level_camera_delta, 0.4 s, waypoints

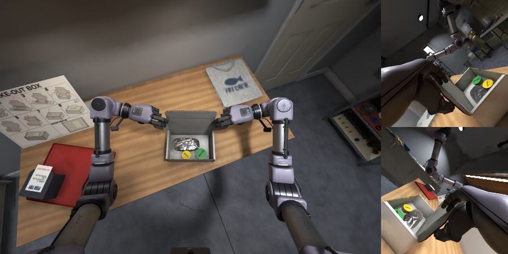R 144 618 255, -58 81 5, -79 -55 -25, 52, tips 14 12 124, 23 79 125, 5 79 126, -11 40 66, -27 38 59. L -139 619 257, 58 81 5, -79 55 26, 49, tips 14 -13 124, 23 -74 125, 5 -80 125, -11 -40 66, -27 -38 59. Base. Head 0 69. Camera 808, 0 93 36, 100 0 0

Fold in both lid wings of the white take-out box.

R500498500504508499478t501506500i500492500m500492499r500500499l500500500 L500498500503493500479t501495500i500506500m500507499r500500501l500500500 B500500500 E501500
